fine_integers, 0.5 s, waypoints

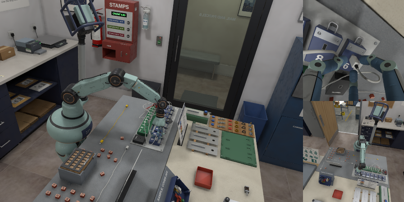R 631 37 950, 2 -26 -96, 1 -96 26, 28, tips 0 -22 147, 19 11 146, -19 11 146. Base. Camera 882 -1197 2023, -21 82 -53, 95 29 8
63142,3676,95016,28733,119,324,2797,0,-2192,14653,1898,1111,14643,-1908,1101,14650,0,0,0

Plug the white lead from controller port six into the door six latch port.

63259,3341,96090,31384,231,37,1591,0,-1464,14656,1330,717,14658,-1366,773,14655,-5,97,0
